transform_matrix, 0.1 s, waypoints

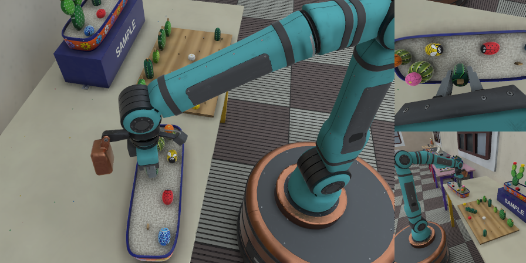R 578 217 850, 0 0 -100, -33 94 0, 33. Camera 375 655 1583, 11 -61 -78, -98 -18 0
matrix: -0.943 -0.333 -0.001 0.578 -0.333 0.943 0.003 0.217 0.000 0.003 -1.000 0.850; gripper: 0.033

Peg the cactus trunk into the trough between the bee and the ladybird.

matrix: -0.943 -0.333 -0.001 0.578 -0.333 0.943 0.003 0.216 0.000 0.003 -1.000 0.835; gripper: 0.023
